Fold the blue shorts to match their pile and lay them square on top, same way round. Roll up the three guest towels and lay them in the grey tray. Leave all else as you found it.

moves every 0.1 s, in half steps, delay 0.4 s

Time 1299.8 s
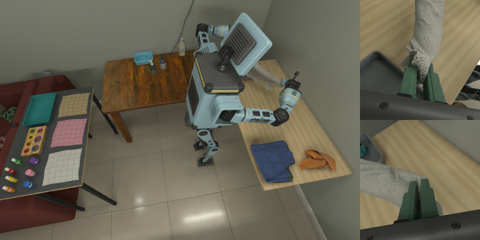C557 R704784525525562575595500468005e649753418 L641778597546569445423500436011e539731628

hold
R499508499 L499510499
R497518497 L499518496
R496524496 L499522496
R496522496501498499500 L498522494
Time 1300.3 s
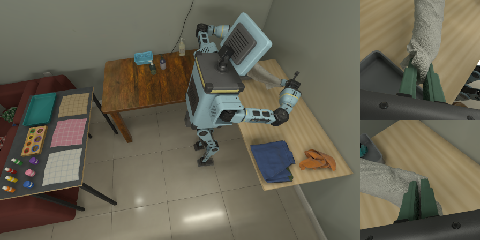C557 R704784525525562575595500468005e649753418 L641778597546569445423500436011e539731628

R495522494 L495522494500502500500
R493520493 L493520493
R491518490 L492518491
R488518489500498500500 L491518490
R485518486 L487518488500502500500
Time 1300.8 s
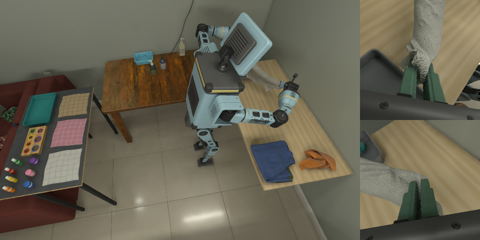C557 R703789524525561575595500469005e648756417 L641783595546569445423500436011e539731628

R484518482 L484516485
R481516479500498500500 L481516482
R480516478 L479514479500502500500
R477516477 L476516479
R476518476500498500500 L476516479
